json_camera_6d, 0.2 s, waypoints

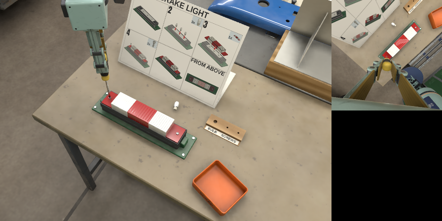R -185 -143 869, -2 55 83, 11 83 -55, 31. Camera 890, 3 -55 -83
{"arm": {"position": [-0.185, -0.143, 0.869], "rotation": [0.994, -0.078, 0.081, 0.110, 0.829, -0.548], "gripper": 0.031}}

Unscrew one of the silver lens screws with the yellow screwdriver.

{"arm": {"position": [-0.184, -0.145, 0.864], "rotation": [0.986, -0.116, 0.117, 0.161, 0.826, -0.540], "gripper": 0.022}}
